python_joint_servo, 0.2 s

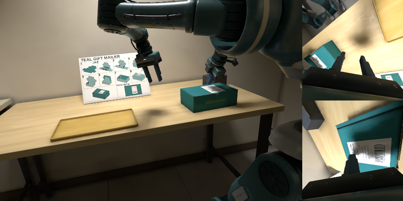R joints 89 8 -108 92 55 -69 4, 515 33 115, 52 4 -85, -85 -3 -52, 0. L joints 106 62 -116 91 111 -71 -20, 482 331 173, 1 -26 -97, 67 72 -18, 45. Torso joints 405. Base. Camera -390 519 380, 93 -17 -33, -21 -97 -8
right.servo_j([1.552, 0.147, -1.891, 1.614, 0.956, -1.213, 0.067])
right.gripper.move(0.000)
left.servo_j([1.845, 1.089, -2.025, 1.583, 1.939, -1.244, -0.344])
left.gripper.move(0.045)
torso.move(0.405)
base.move(0.000, 0.000, 0.000)

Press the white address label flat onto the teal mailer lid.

right.servo_j([1.607, 0.167, -1.814, 1.603, 1.118, -1.257, -0.044])
right.gripper.move(0.014)
left.servo_j([1.844, 1.088, -2.025, 1.581, 1.939, -1.244, -0.345])
